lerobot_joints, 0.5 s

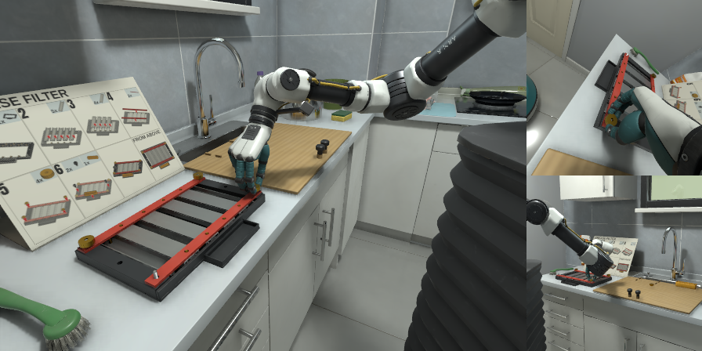R joints 4 47 104 71 -73 -39, 431 -361 48, 0 0 -100, 66 75 0, 17, tips 15 31 124, 23 64 125, 7 63 125, -10 43 56, -22 42 51. Torso joints 356. Base. Camera 489 249 359, -12 -90 -43, -99 14 -2
{"j1.pos": 4.2, "j2.pos": 47.2, "j3.pos": 104.5, "j4.pos": 71.1, "j5.pos": -72.9, "j6.pos": -38.9, "grip.pos": 18, "thumb_x.pos": 14.6, "thumb_y.pos": 31.5, "thumb_z.pos": 123.9, "index_x.pos": 23.4, "index_y.pos": 63.6, "index_z.pos": 125.2, "middle_x.pos": 6.5, "middle_y.pos": 63.2, "middle_z.pos": 124.9, "ring_x.pos": -10.4, "ring_y.pos": 42.6, "ring_z.pos": 55.9, "little_x.pos": -21.9, "little_y.pos": 42.0, "little_z.pos": 50.7, "t1.pos": 356.4, "forward.pos": 0.0, "left.pos": 0.0, "turn_left.pos": 0.0}

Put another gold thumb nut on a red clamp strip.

{"j1.pos": -3.7, "j2.pos": 32.0, "j3.pos": 116.9, "j4.pos": 19.9, "j5.pos": -72.4, "j6.pos": 21.0, "grip.pos": 2, "thumb_x.pos": 17.8, "thumb_y.pos": 47.2, "thumb_z.pos": 119.0, "index_x.pos": 22.6, "index_y.pos": 55.0, "index_z.pos": 123.1, "middle_x.pos": 6.1, "middle_y.pos": 56.1, "middle_z.pos": 121.7, "ring_x.pos": -10.6, "ring_y.pos": 42.9, "ring_z.pos": 55.8, "little_x.pos": -21.2, "little_y.pos": 41.2, "little_z.pos": 51.3, "t1.pos": 356.4, "forward.pos": 0.0, "left.pos": 0.0, "turn_left.pos": 0.0}
